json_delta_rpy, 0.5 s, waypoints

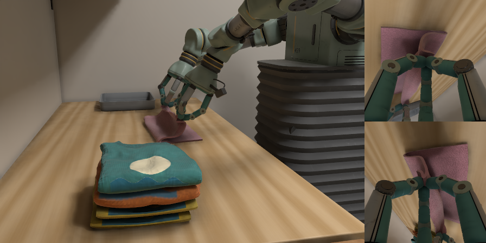R 550 -81 70, 48 11 -87, -70 65 -30, 2, tips 0 -11 144, 8 5 143, -7 1 142. L 534 125 74, 48 -10 -87, 56 80 21, 1, tips 0 8 143, 6 -2 143, -9 -3 143. Base. Camera 705 1041 289, -18 -95 -24, -98 18 0

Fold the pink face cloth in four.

{"right": {"position": {"x": -14.1, "y": -1.3, "z": -17.0}, "rotation": {"roll": 0.1, "pitch": -2.5, "yaw": 0.0}, "grip": 0.09, "thumb": {"thumb_x": 0.0, "thumb_y": 20.0, "thumb_z": -13.0}, "index": {"index_x": -23.5, "index_y": -13.8, "index_z": -18.2}, "middle": {"middle_x": 21.4, "middle_y": -10.2, "middle_z": -17.8}}, "left": {"position": {"x": -16.1, "y": -2.1, "z": -17.2}, "rotation": {"roll": 0.0, "pitch": -2.4, "yaw": 0.0}, "grip": 0.11, "thumb": {"thumb_x": 0.0, "thumb_y": -17.5, "thumb_z": -11.7}, "index": {"index_x": -23.1, "index_y": 11.5, "index_z": -18.5}, "middle": {"middle_x": 25.6, "middle_y": 12.5, "middle_z": -19.8}}, "base": {"forward": -0.1, "left": 0.1, "turn_left": 0.0}}
